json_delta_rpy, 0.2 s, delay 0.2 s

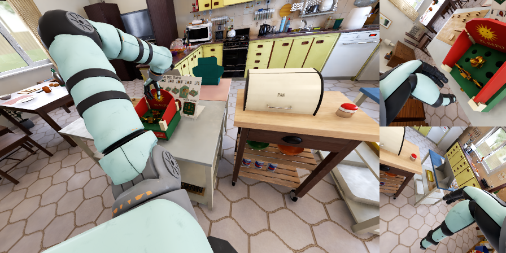R 444 -120 534, 0 0 -100, 100 0 0, 81, tips 13 -10 103, 18 89 104, 3 90 105. L 171 703 301, 0 -2 -100, 69 -72 1, 27, tips 13 -19 105, 18 -59 106, 3 -59 106. Base. Head 64 36. Camera 100 80 573, 27 72 -63, 89 -44 -12

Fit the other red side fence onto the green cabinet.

{"done": true}
